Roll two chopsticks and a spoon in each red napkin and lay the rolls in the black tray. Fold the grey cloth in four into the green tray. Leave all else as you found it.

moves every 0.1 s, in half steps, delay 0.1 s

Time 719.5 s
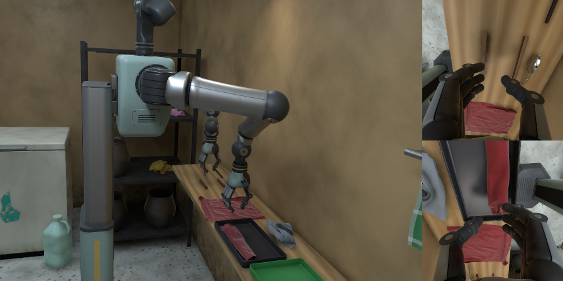C514 R536647582500600500405500469034t500473645i523525647m500525647r477525647e550539519 L507652712501600500595499531030t500525645i523477647m500477647r477477647e447535720

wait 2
R499500497
hold
Re502502501 L498500499e498506499
R498500499 Le495508502
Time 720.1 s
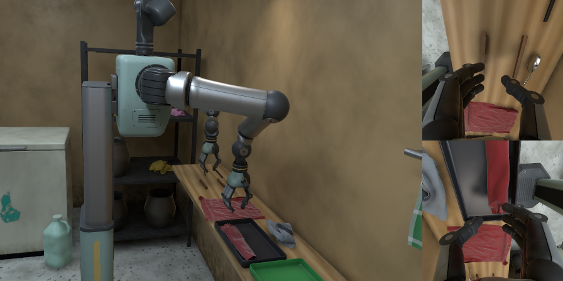C514 R536647582500600500405500469034t500473645i523525647m500525647r477525647e550539519 L507652712500600500595500530030t500525645i523477647m500477647r477477647e447535720

hold
Re501504498 Le496510500
Re501508498 L499500497e493516501
R497502496e502510496 Le492518503
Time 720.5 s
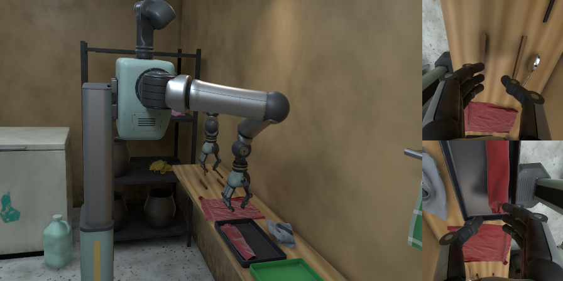C514 R536647582500600500405500469034t500473645i523525647m500525647r477525647e550540518 L506652712501600500595500530030t500525645i523477647m500477647r477477647e445538721

Re502510496 L501498498e491520500
Re500512496 Le490520502
Re500512496 Le492520503
Re500514496 Le490524502
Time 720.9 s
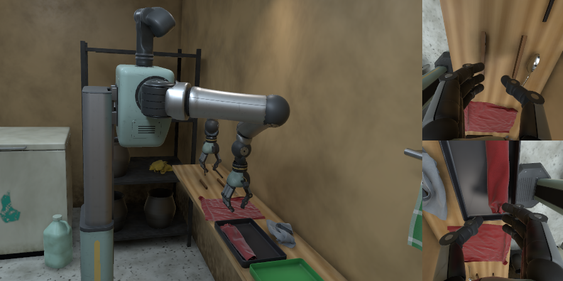C514 R536647582500600501405500469034t500473645i523525647m500525647r477525647e551542517 L507652712501600500595499530030t500525645i523477647m500477647r477477647e443542721

Re497512496 Le490524502
Re497512496 Le491526500
Re498516495 L496500498e488532501
Re498516495 Le491530500
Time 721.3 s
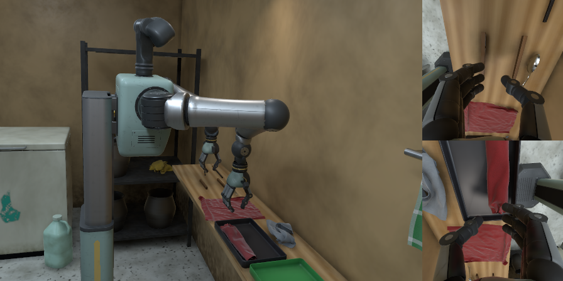C514 R536647582500600500405500469034t500473645i523525647m500525647r477525647e550546516 L507652712501600500595499530030t500525645i523477647m500477647r477477647e440549722

Re497514496 Le496524500
Re497512496 Le496524500
Re497514496 Le494524499
R499502497e497514496 Le495524497
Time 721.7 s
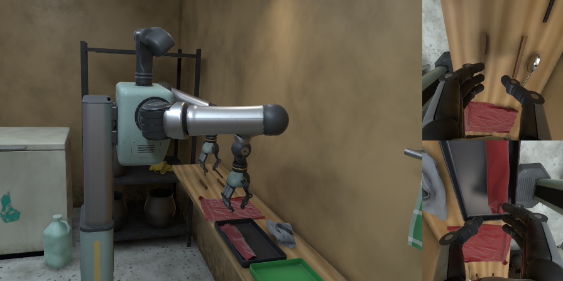C514 R536647582500600500405500469034t500473645i523525647m500525647r477525647e550549514 L507651712501600500595499530030t500525645i523477647m500477647r477477647e438555722

Re495512497 Le496526498
Re495516496 Le496530500
Re495516496 Le496528500
Re495514497 L497502496e498526499
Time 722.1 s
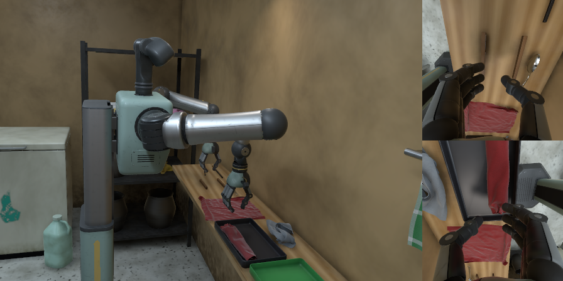C514 R536647582500600501405500469034t500473645i523525647m500525647r477525647e549552513 L507651712501600500595499530030t500525645i523477647m500477647r477477647e437559722

Re495514497 Le498526499
R499502497e495514497 L498502499e498524499
Re495512497 Le501516498
Re495514497 Le502508496
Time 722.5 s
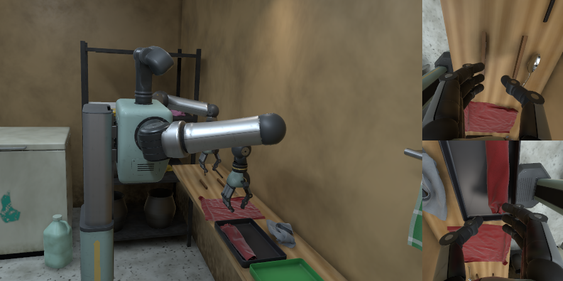C514 R536647582500600500405500469034t500473645i523525647m500525647r477525647e548556512 L507652712501600500595499531030t500525645i523477647m500477647r477477647e436566722

Re493514497 Le502506496
R499504497e494514499 Le500512496
Re496512500 Le502508496
Re496508500 L499502497e502502496
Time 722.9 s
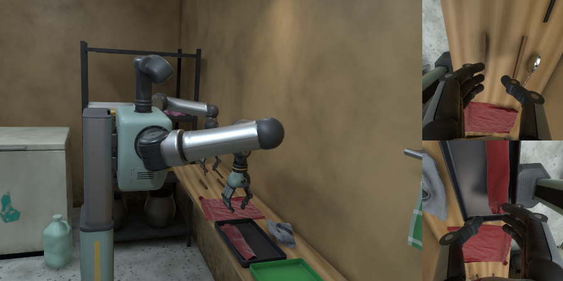C514 R536647582500600500405500469034t500473645i523525647m500525647r477525647e547559511 L507652712501600500595499531030t500525645i523477647m500477647r477477647e435568721

Re497506501 Le502500496
Re499504502 Le504502497
Re497502501 Le503500499
hold
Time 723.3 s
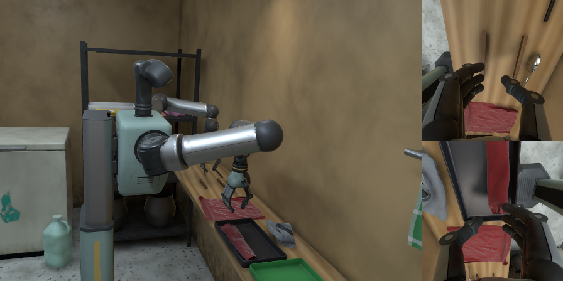C514 R536647582500600500405500469034t500473645i523525647m500525647r477525647e546560511 L507652712501600500595500530030t500525645i523477647m500477647r477477647e435568721

hold
hold
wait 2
R499502497 B500501500
R501502494 B500502500
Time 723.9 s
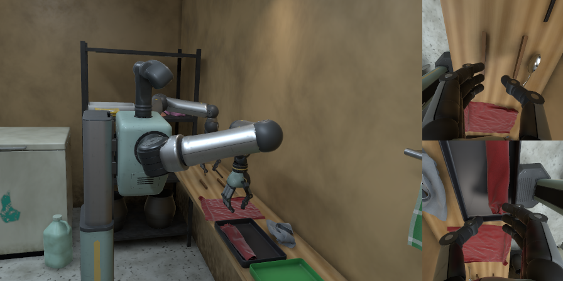C514 R536647582500600500405500469034t500473645i523525647m500525647r477525647e546560511 L507652712500600500595500531030t500525645i523477647m500477647r477477647e435568721

R500502491 B500504500
R501502489498500499500 B500505500
R502502487 B500506500
R503502484 B500507500
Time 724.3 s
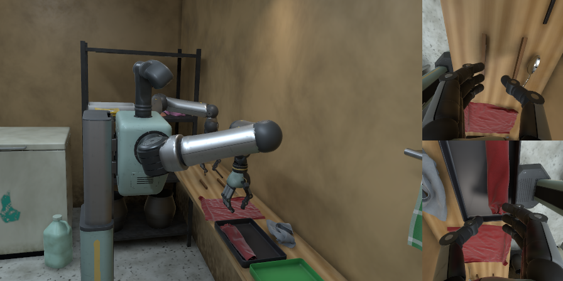C514 R536647581500600500405500469034t500473645i523525647m500525647r477525647e545560511 L506652713500600500595500531030t500525645i523477647m500477647r477477647e435568722

R505502480 B500509500
R505502480 B500510500
R503502479 B500510500
R505502476 B500511500
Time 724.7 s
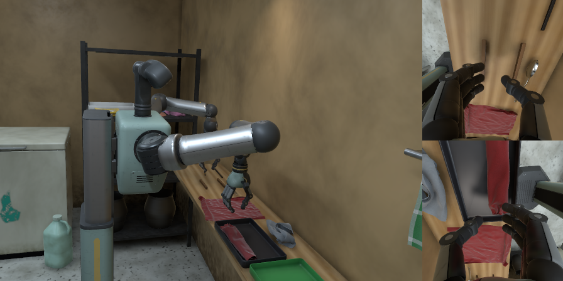C514 R536647581500600500405500469034t500473645i523525647m500525647r477525647e543560510 L505652717500600500595500531030t500525645i523477647m500477647r477477647e433568727

R506502474 B500513500
R507502472 B500514500
R507500472 B500514500
R508500473 B500514501
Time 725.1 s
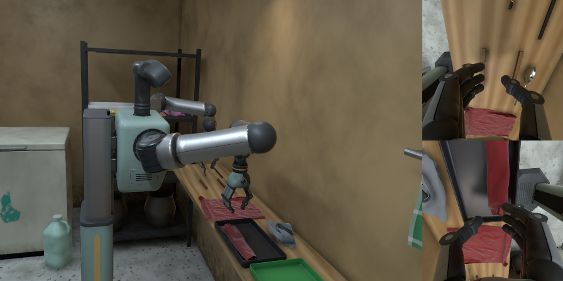C514 R536647581500600500405500469034t500473645i523525647m500525647r477525647e540561510 L503652723500600500595500531030t500525645i523477647m500477647r477477647e432568732

R508502469 B500515501
R509502467 B500516500
R508502469 B500516500
R506502468 B500517500
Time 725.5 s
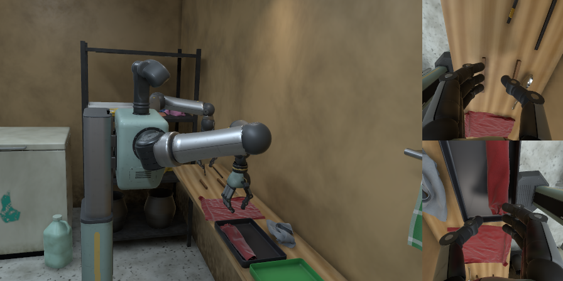C514 R536647581500600500405500469034t500473645i523525647m500525647r477525647e537562510 L501652728500600500595500531030t500525645i523477647m500477647r477477647e430568737

R507502466 B500517500
R509502467 B500517500
R509502467 B500517500
R508500469 B500516500
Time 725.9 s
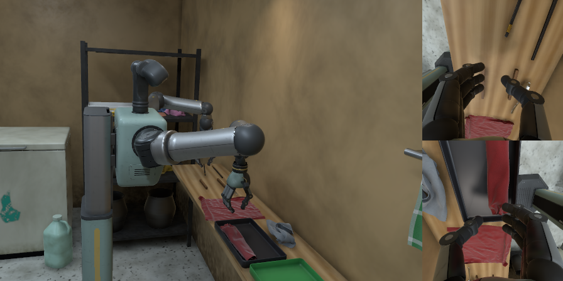C514 R536647581500600500405500469034t500473645i523525647m500525647r477525647e532563510 L499652736500600500595500531030t500525645i523477647m500477647r477477647e428568744

R508500469e484498468 B500516500
R508502469e484498473 B500516500
R507502470e485500471 B500515500
R507502470e485500475 B500515500
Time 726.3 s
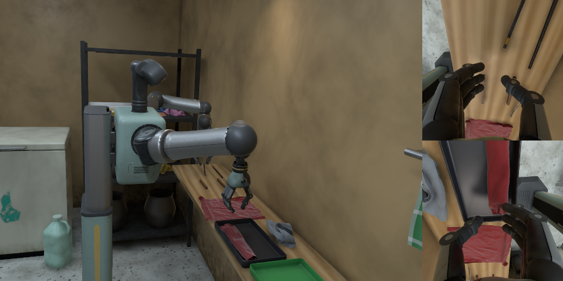C514 R536647581500600500405500469034t500473645i523525647m500525647r477525647e527564510 L497652742500600500595500531030t500525645i523477647m500477647r477477647e425569751

R507502472e486500478 B500514500
R507502472e486500478 B500514500
R506500474e487500481 B500513501
R505500476e487498481 B500512500
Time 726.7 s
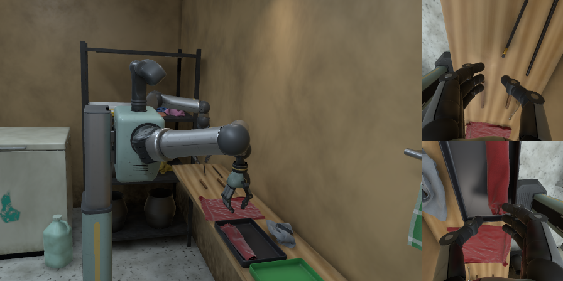C514 R536647581500600500405500469034t500473645i523525647m500525647r477525647e520564511 L495652749500600500595500531030t500525645i523477647m500477647r477477647e423568759

R506502478e488498483 B500511500
R506504478e489498486 B500510500
R503502484e491498487 B500509500
R502500486e492498489 B500507500
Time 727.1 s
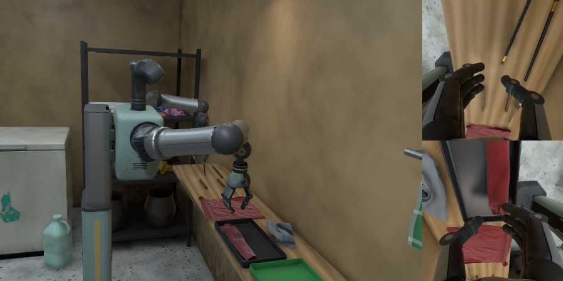C514 R536647581500600500405500469034t500473645i523525647m500525647r477525647e516564512 L493652754500600500595500531030t500525645i523477647m500477647r477477647e422568763

R502502486e494502490 B500507500
R501502489e494498493 B500505500
R500502491 B500504500
B500503500
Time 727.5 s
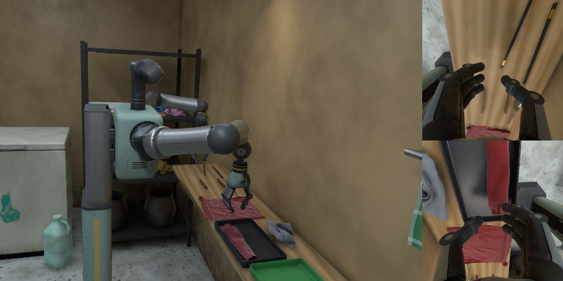C514 R536647581500600500405500469034t500473645i523525647m500525647r477525647e515564513 L492652756500600500595500531030t500525645i523477647m500477647r477477647e421568765

R500502496
hold
hold
hold
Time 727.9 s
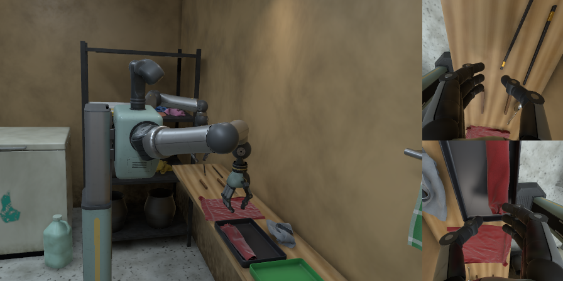C514 R536647581500600500405500469034t500473645i523525647m500525647r477525647e514564513 L492652757500600500595500531030t500525645i523477647m500477647r477477647e421569765

hold
Lm500499500
Lt500507502i500489502m500492502r500489502
Lt500524505i500463503m500476504r500463503
Lt500537503i500437492m500461502r500437492
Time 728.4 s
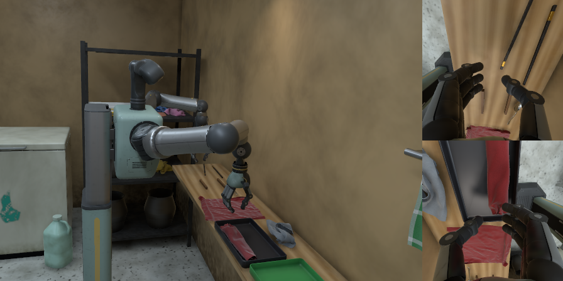C514 R536647581500600500405500469034t500473645i523525647m500525647r477525647e514564513 L492652757500600500595500531046t500532648i523464650m500468650r477463650e421569765

Lt500541498i500441485m500459497r500441485
Lt500530496m500471495
Li500484490r500484490
Lt500511496i500488491r500488491
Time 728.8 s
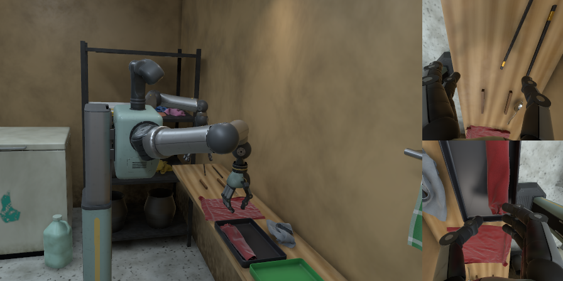C514 R536647581500600500405500469034t500473645i523525647m500525647r477525647e514564513 L492652757500600500595500531122t500568648i523407637m500429648r477407637e421569765

Lt500506498
Lt500502499m500502500
L499502502t500499500i500499499m500503501r500499499
L500506504500502500500t500495502i500502502m500508503r500503502
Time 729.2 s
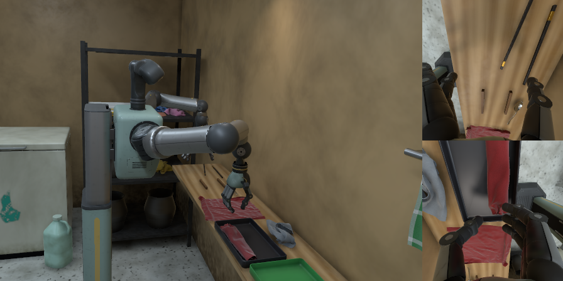C514 R536647581500600500405500469034t500473645i523525647m500525647r477525647e514564513 L492652757500600500595500531126t500574645i523398629m500428647r477398629e421569765

L499508506t500498500i500500499m500502500r500500499
L501508507500502500500t500497499m500502499r500499499
L501506507499502502500i500499499m500501498
L501506507499504502500t500497499m500502499
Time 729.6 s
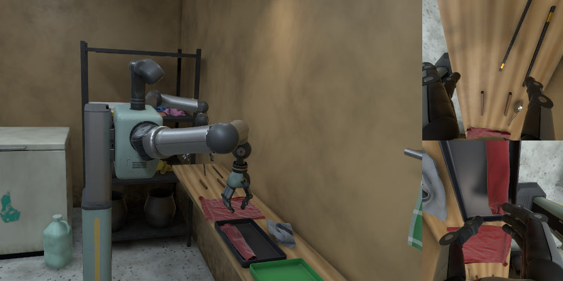C514 R536647581500600500405500469034t500473645i523525647m500525647r477525647e514564513 L493653758500600500596500529121t500570646i523401632m500432647r477398629e421569765

L501508507t500497499m500504499
L500510509500502500500t500496500m500505500
L502510510500504500500t500496500m500505500
L504508511t500495500m500505500
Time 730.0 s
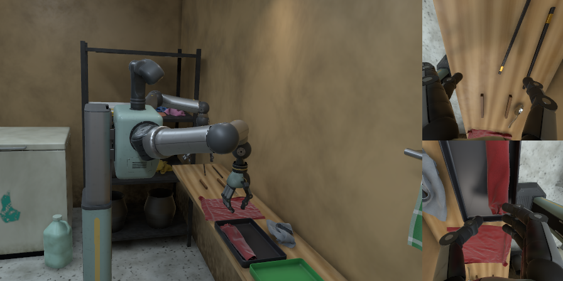C514 R536647581500600500405500469034t500473645i523525647m500525647r477525647e514564513 L493655761499600499596501527111t500566645i523399631m500438647r477398629e423569765

L502508510502504501500t500497500m500505500
L501510512501504503500t500496500m500505500
L501512512t500496500m500505500
L501510512500502500500t500496500m500505500
